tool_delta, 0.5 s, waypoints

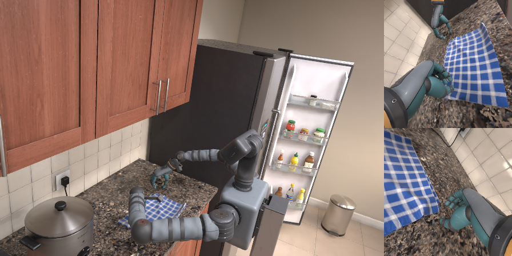R -63 926 1441, -1 100 0, -98 -1 -17, 38, tips 15 20 124, 21 73 125, 4 73 125, -13 74 122, -28 76 110. L -124 897 1134, 0 100 4, 3 4 -100, 8, tips 15 -35 125, 21 -59 125, 4 -58 125, -13 -59 122, -28 -61 109. Camera 1886, 5 35 94, 99 -14 0

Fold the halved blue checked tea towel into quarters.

R522509506524500500520t500490500i500510500m500510500r500510500l500510500 L468474526500500500501t500500500i500500500m500500500r500500500l500500500
